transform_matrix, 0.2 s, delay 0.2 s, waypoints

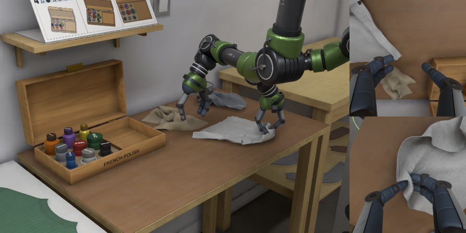R 354 -81 834, 2 1 -100, 64 77 2, 4, tips 0 -8 140, 12 13 143, -12 12 143. L 475 194 932, 8 -3 -100, 8 100 -2, 59, tips 0 39 146, 12 -38 147, -12 -38 147. Base. Camera -589 1169 1527, 71 -59 -39, -64 -77 1
right matrix: -0.769 0.639 0.018 0.354 0.639 0.769 0.013 -0.081 -0.005 0.021 -1.000 0.834; gripper: 0.004; thumb: 0.000 -0.008 0.140; index: 0.012 0.013 0.143; middle: -0.012 0.012 0.143
left matrix: -0.993 0.084 0.079 0.475 0.082 0.996 -0.031 0.194 -0.082 -0.024 -0.996 0.932; gripper: 0.059; thumb: 0.000 0.039 0.146; index: 0.012 -0.038 0.147; middle: -0.012 -0.038 0.147
base: 0.000 0.000 0.000

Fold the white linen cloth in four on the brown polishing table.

right matrix: -0.768 0.640 0.015 0.354 0.640 0.768 0.011 -0.081 -0.004 0.018 -1.000 0.834; gripper: 0.010; thumb: 0.000 -0.013 0.143; index: 0.012 0.015 0.145; middle: -0.012 0.015 0.145
left matrix: -0.994 0.081 0.074 0.474 0.079 0.996 -0.028 0.194 -0.076 -0.022 -0.997 0.932; gripper: 0.060
